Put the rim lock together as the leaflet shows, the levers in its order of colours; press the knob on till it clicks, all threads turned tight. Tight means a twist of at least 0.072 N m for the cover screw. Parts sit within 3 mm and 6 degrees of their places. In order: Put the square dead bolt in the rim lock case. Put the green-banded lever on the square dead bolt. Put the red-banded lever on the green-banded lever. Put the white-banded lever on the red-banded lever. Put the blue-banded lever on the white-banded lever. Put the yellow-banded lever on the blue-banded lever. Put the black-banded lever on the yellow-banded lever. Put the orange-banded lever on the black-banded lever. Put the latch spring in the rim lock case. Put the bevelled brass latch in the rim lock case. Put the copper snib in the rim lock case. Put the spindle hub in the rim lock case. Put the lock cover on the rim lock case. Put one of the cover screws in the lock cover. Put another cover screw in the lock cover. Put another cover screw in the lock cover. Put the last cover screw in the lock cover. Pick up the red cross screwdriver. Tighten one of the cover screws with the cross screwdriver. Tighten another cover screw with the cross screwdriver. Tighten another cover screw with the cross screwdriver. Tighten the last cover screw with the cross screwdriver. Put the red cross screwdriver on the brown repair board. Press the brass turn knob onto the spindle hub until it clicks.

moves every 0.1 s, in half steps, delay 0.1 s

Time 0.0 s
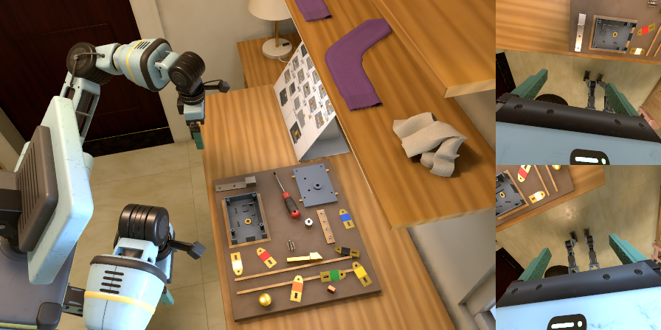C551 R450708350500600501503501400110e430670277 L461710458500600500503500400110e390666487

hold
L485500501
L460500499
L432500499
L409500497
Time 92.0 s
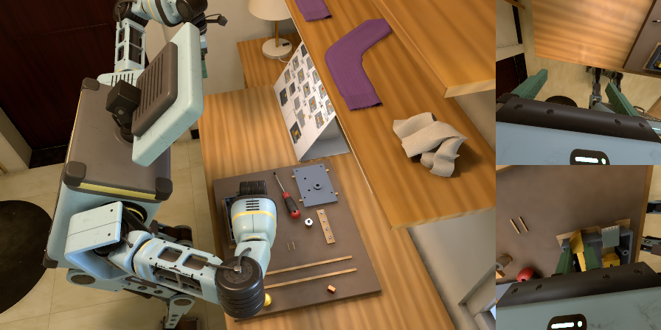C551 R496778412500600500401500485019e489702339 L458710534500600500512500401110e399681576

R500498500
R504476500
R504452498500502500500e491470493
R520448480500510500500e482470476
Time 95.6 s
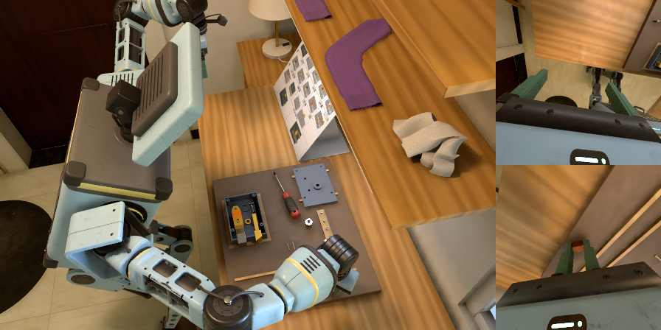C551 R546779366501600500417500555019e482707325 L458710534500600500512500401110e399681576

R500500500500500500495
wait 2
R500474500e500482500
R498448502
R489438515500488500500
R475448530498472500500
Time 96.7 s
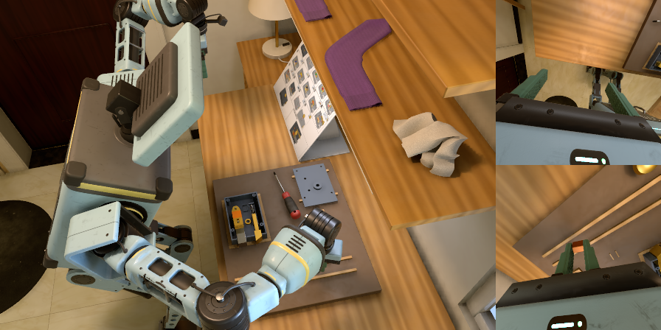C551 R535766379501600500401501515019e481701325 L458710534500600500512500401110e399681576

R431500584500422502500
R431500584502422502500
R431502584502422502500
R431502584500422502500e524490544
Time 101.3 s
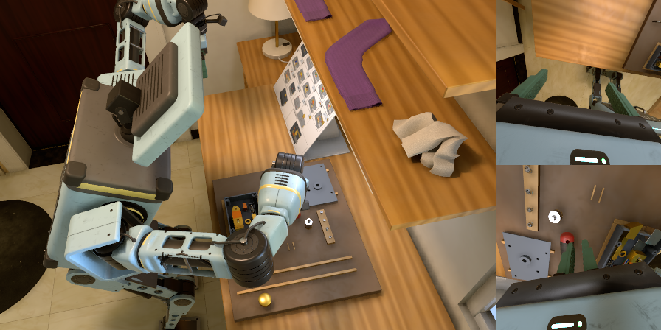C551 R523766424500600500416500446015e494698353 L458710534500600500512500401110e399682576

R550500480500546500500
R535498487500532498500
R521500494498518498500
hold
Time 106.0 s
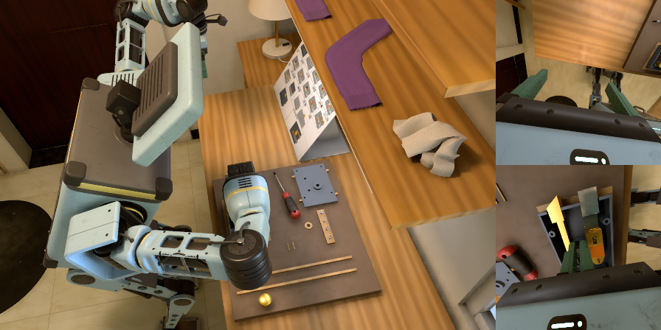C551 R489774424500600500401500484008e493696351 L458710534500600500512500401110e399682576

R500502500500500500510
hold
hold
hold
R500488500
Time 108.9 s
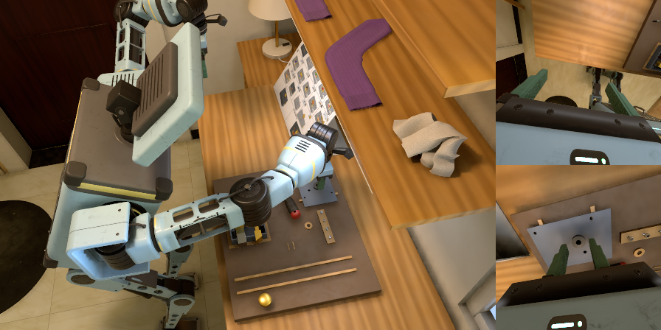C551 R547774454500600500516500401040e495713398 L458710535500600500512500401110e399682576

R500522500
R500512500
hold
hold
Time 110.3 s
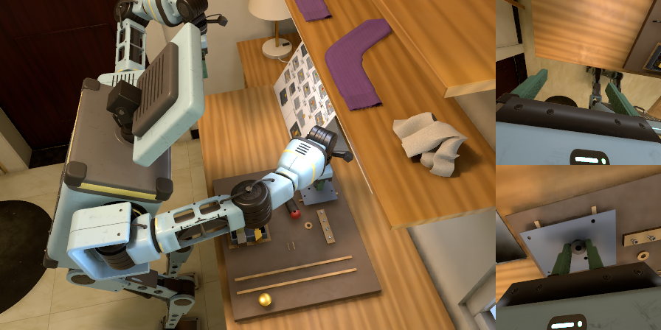C551 R547774454500600500516500401028e495713397 L458710535500600500512500401110e399682576

R435468466e511456415
R421488459
R412498454
R406496454
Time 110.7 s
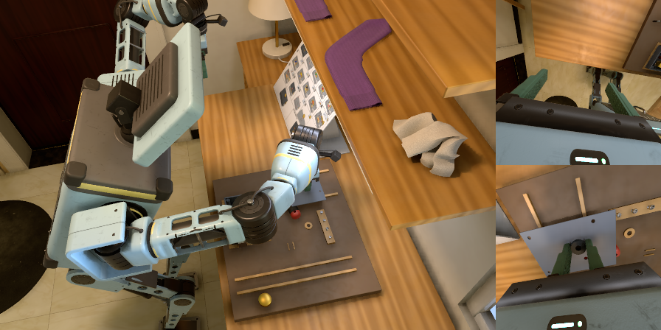C551 R534768447501600500516500401028e497705380 L458710534500600500512500401110e399682576

R402496453
R402496453
R404496452e487484437
R406498452e487486445
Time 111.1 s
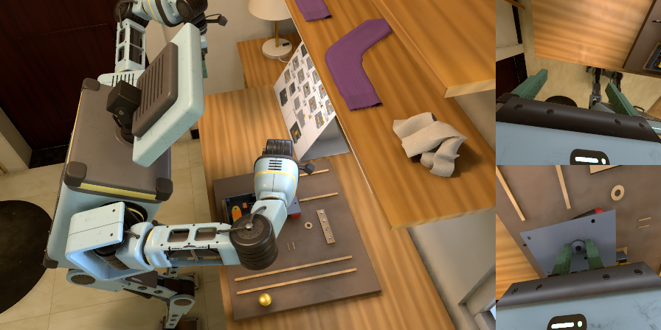C551 R513768437501600500516500401028e496702362 L458710534500600500512500401110e399682576

R411498456e486488453
R421498463e487490461
R440498471e490496471
R460496480500500502500e493496483
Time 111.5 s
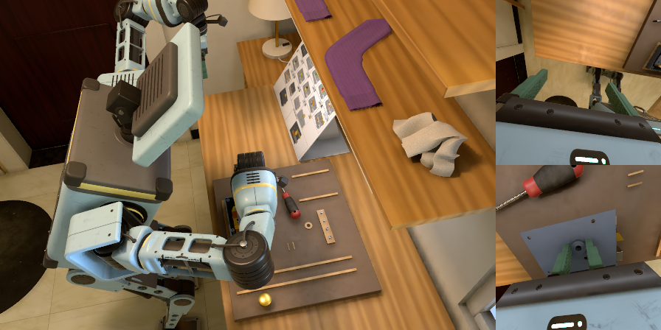C551 R494768427501600500516500401028e493699351 L458710534500600500512500401110e399682576

R479498490e497498492
R492498497e498496498
hold
hold
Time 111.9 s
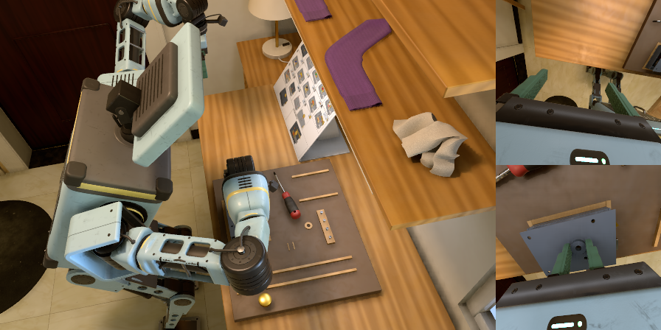C551 R489768424500600500516500401028e493698349 L458710534500600500512500401110e399682576

R502502500
R502508500
R500512500
R500514500
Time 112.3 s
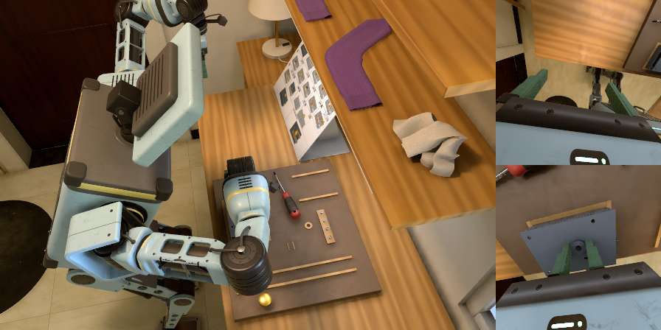C551 R489769424500600500516500401028e493699349 L458710534500600500512500401110e399682576

R500514500
R500514502
hold
R500500500
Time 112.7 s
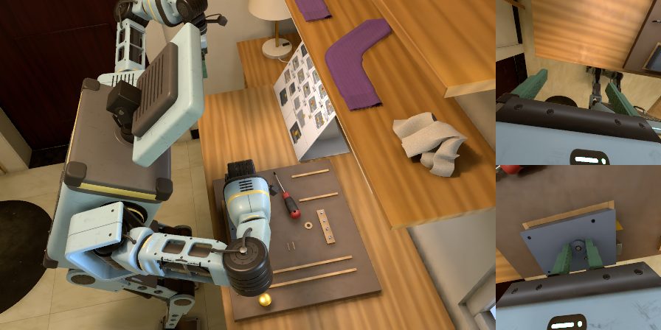C551 R489772425500600500516500401028e493701349 L458710534500600500512500401110e399682576

hold
hold
R500502500500500500512
hold
hold
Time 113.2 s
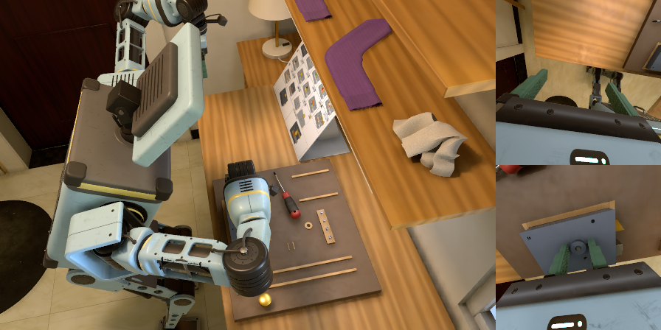C551 R489772424500600500516500401039e493701349 L458710534500600500512500401110e399682576

hold
R500490500
R500468500
R514458501500512500500
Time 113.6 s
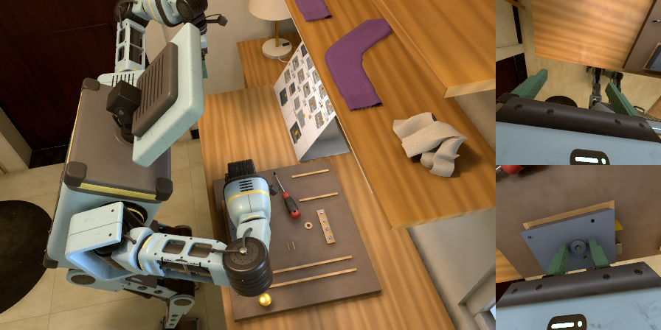C551 R489771424500600500516500401040e493701349 L458710535500600500512500401110e399682576

R542468502500532500500
R568484502500552500500e499490506
R584496505500564500500e503496512
R592504506500570500476e506500521
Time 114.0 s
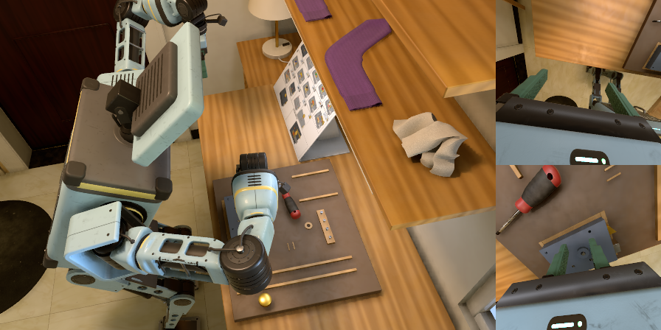C551 R500765425500600500487500401040e492698349 L458709534500600500512500401110e399681576

R594506506500572500500
R594504506500572498500
R592506504500572498500
R592506504500572498500
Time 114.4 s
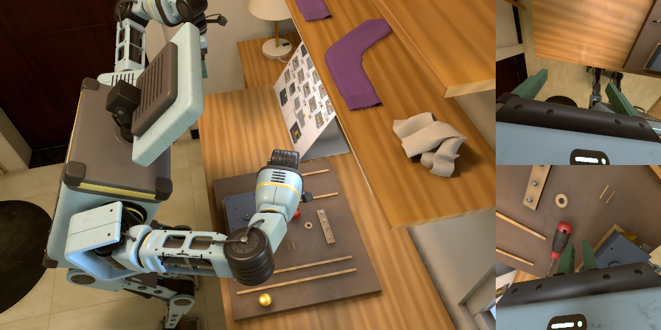C551 R520766427499600500437500423016e494699354 L458710534500600500512500401110e399681576

R592506506500572498500
R586506505500566498500
R574506504500556498500
R558504503500544498500
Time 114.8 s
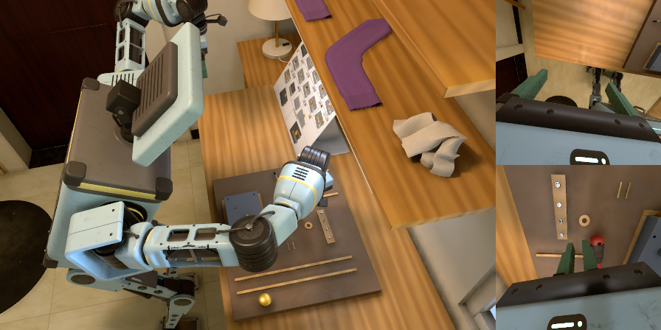C551 R539767428500600500407500464016e496702363 L458710535500600500512500401110e399681576

R540502503500532498500
R522502502500518500500
hold
R502500500
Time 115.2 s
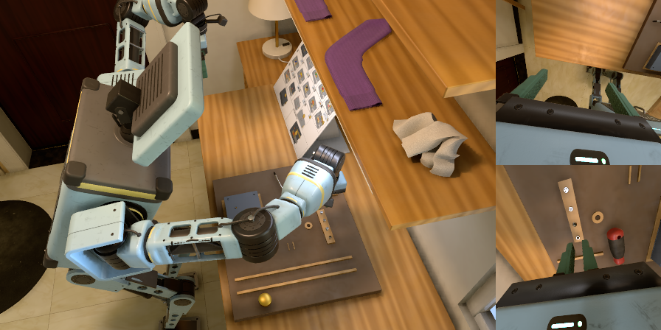C551 R547767428499600501401499484016e497704370 L458710535500600500512500401110e399681576

hold
hold
R500522500498500498500e500500502
R500542500
R498546500
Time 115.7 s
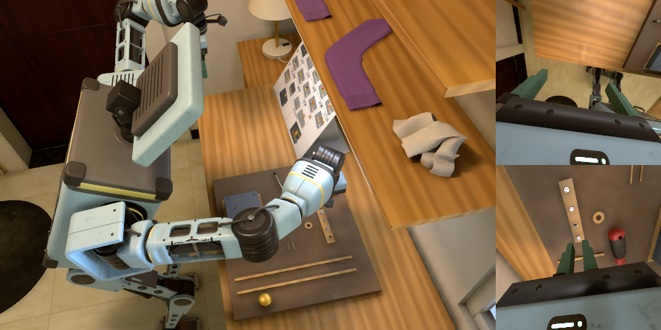C551 R547769428500600500401500484016e497704370 L458710534500600500512500401110e399682576

R500540500
R500534498
R500524500
hold
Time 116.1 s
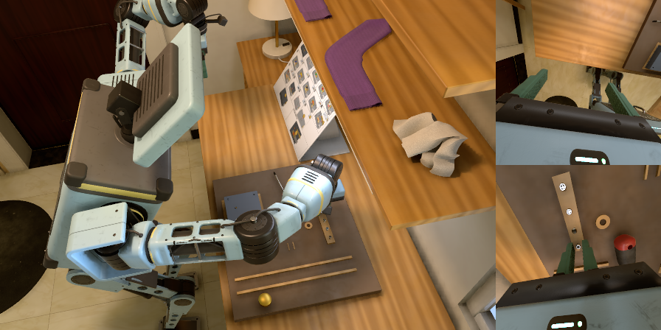C551 R547778428500600500401500484016e498708371 L458710534500600500512500401110e399682576

R500506500
R500506500500500500491
hold
hold
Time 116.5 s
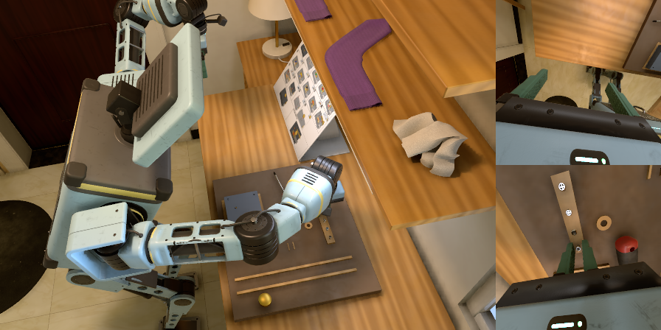C551 R547779428501600500401501484009e498709371 L458710534500600500512500401110e399682576

hold
R502506500
R502506500500500500497
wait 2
R502480500
R498454500500502500500
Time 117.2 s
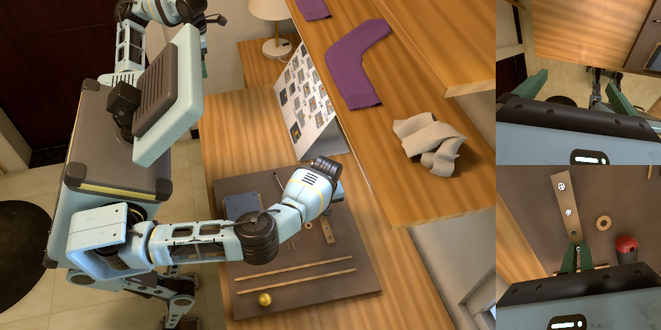C551 R547779428500600500401500484008e498709371 L458710534500600500512500401110e399682576

R484440505500512500500
R461448507500524500500
R433470514500540500500
R408492518500556500500
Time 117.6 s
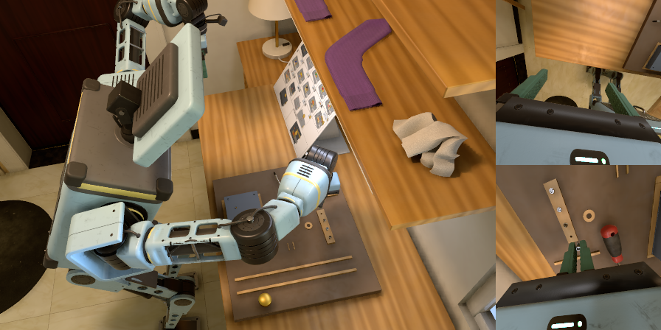C551 R541767429501600500400501497008e497702368 L458710535500600500512500401110e399682576

R398504521500564500500e490466477
R396504519500564500500
R394502521502564500500
R394504519502566500500
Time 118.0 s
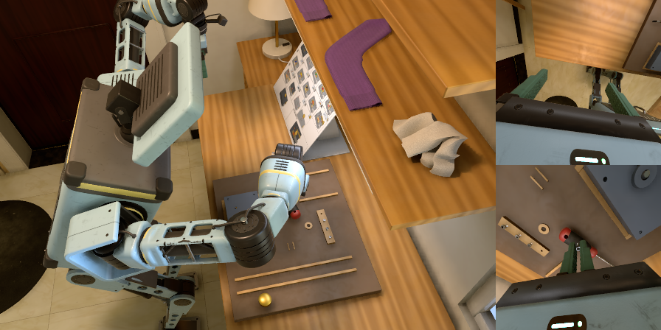C551 R518768434501600500409501542008e495695363 L458710535500600500512500401110e399682576

R396504521500566502500
R396504521500564502500e494472520
R396504521500564500500e494470528
R398504521500564500500e493468536
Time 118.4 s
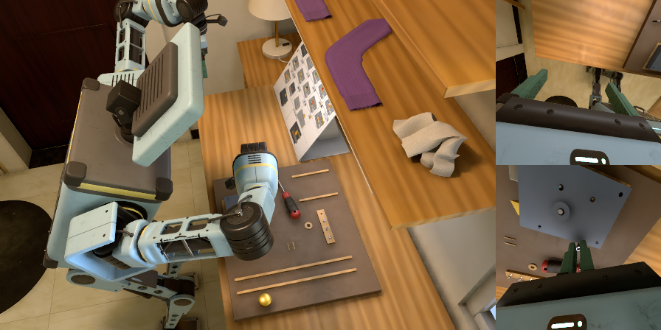C551 R495769438501600500440501580008e494689364 L458710534500600500512500401110e399682576

R410502518502558500500e493474536
R422502515502548500500e493478536
R443502511500536502500e493482532
R463502509500524502500e496490522
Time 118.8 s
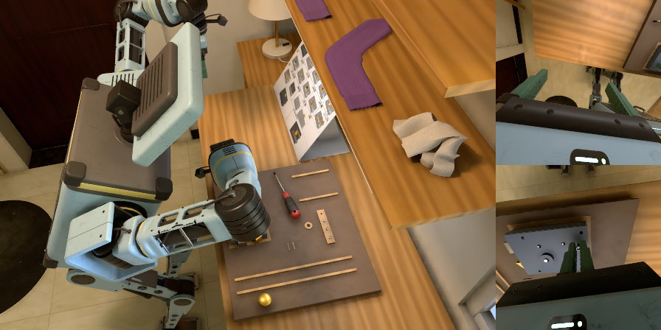C551 R476769442501600500476500597008e492683372 L458710534500600500512500401110e399682576

R482502504500512500500
hold
hold
R502500500500500502500
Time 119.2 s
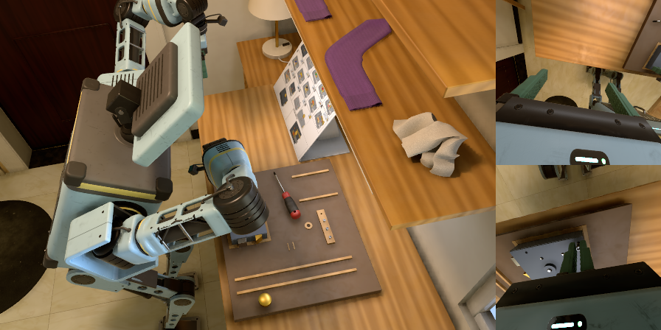C551 R473770442501600500484500599008e491682375 L458710534500600500512500401110e399682576

hold
hold
R500502500
R500506500
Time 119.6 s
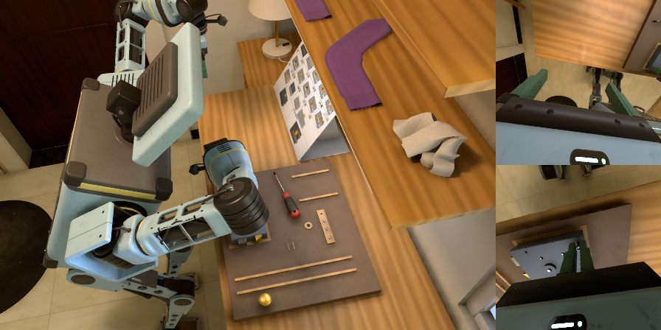C551 R473770442501600500484500599008e491682375 L458710534500600500512500401110e399682576

R498506500
R498506500
R500506500
R500506498
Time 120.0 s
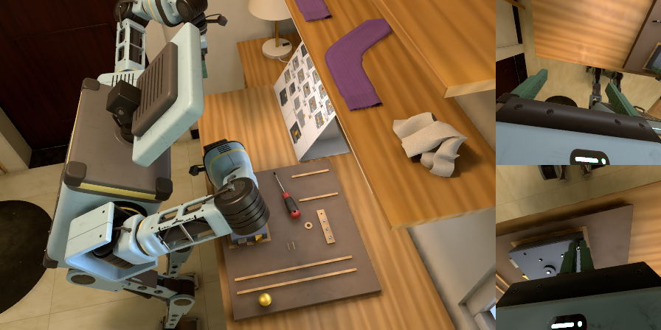C551 R473771442501600500484500599008e492683376 L458710535500600500512500401110e399682576

R500504500
R500502500
hold
hold
R500504500
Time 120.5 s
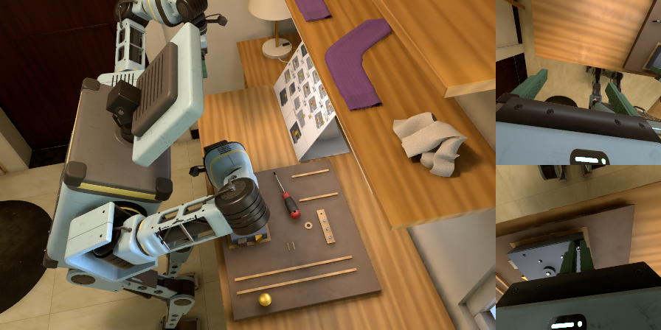C551 R473772442501600500484500599008e492683376 L458710535500600500512500401110e399682576

R500506500500500500509
hold
R500502500
hold
